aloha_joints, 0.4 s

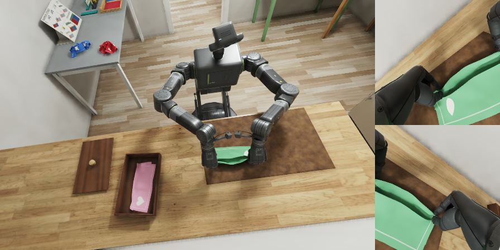R joints 118 25 -101 72 -93 70 -129, 657 -114 39, -13 7 -99, 99 -1 -13, 0, tips 15 36 125, 18 49 125, 6 45 63, -10 43 56, -22 42 51. L joints 106 20 -80 67 72 -81 47, 661 77 37, -14 -6 -99, -99 4 14, 0, tips 15 -36 124, 17 -50 124, 7 -45 63, -10 -43 56, -22 -42 51. Torso joints 178. Base. Camera 952 -176 981, -50 -5 -86, 8 99 -11
[1.848, 0.341, -1.395, 1.177, 1.256, -1.409, 0.822, 0.00, 0.015, -0.036, 0.124, 0.017, -0.050, 0.124, 0.007, -0.045, 0.063, -0.010, -0.043, 0.056, -0.022, -0.042, 0.051, 2.061, 0.432, -1.769, 1.250, -1.627, 1.214, -2.250, 0.00, 0.015, 0.036, 0.125, 0.018, 0.049, 0.125, 0.006, 0.045, 0.063, -0.010, 0.043, 0.056, -0.022, 0.042, 0.051, 0.178, 0.000, 0.000, 0.000]

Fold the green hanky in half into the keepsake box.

[1.844, 0.308, -1.423, 1.092, 1.275, -1.366, 0.779, 0.00, 0.016, -0.045, 0.122, 0.018, -0.043, 0.122, 0.007, -0.045, 0.063, -0.010, -0.043, 0.056, -0.021, -0.041, 0.051, 2.028, 0.396, -1.769, 1.163, -1.619, 1.199, -2.300, 0.00, 0.016, 0.047, 0.121, 0.019, 0.039, 0.120, 0.006, 0.045, 0.063, -0.011, 0.042, 0.057, -0.021, 0.042, 0.051, 0.177, 0.000, 0.000, 0.000]
